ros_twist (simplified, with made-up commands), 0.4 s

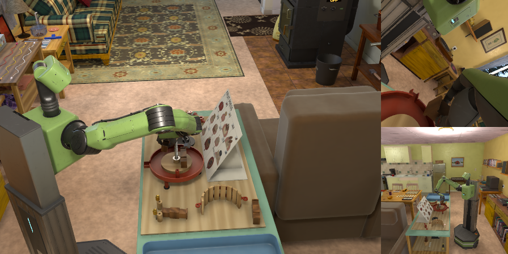R 412 -261 207, 25 35 -90, -46 86 21, 11, tips 15 29 124, 15 65 125, 7 45 63, -10 43 56. Base. Camera -645 -1253 1292, 64 51 -57, 62 -79 -1

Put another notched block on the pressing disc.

twist: {linear: {x: -0.003, y: -0.038, z: -0.094}, angular: {x: -0.38, y: 0.23, z: 0.50}}
gripper: {position: 0.000}
thumb: {thumb_x: 0.000, thumb_y: 0.000, thumb_z: 0.000}
index: {index_x: 0.000, index_y: 0.000, index_z: 0.000}
middle: {middle_x: 0.000, middle_y: 0.000, middle_z: 0.000}
ring: {ring_x: 0.000, ring_y: 0.000, ring_z: 0.000}
cmd_vel: {linear: {x: 0.000, y: 0.000}, angular: {z: 0.000}}
